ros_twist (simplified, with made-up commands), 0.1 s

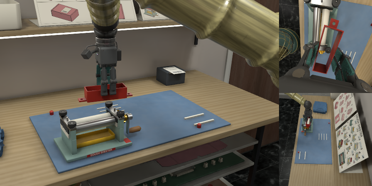R 468 -748 195, 0 -1 -100, 7 -100 1, 47. Base. Camera 653 220 562, -28 -89 -37, -96 29 3

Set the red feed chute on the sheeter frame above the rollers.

twist: {linear: {x: 0.141, y: 0.116, z: -0.014}, angular: {x: -0.02, y: 0.05, z: 0.46}}
gripper: {position: 0.043}
cmd_vel: {linear: {x: 0.000, y: 0.000}, angular: {z: 0.00}}
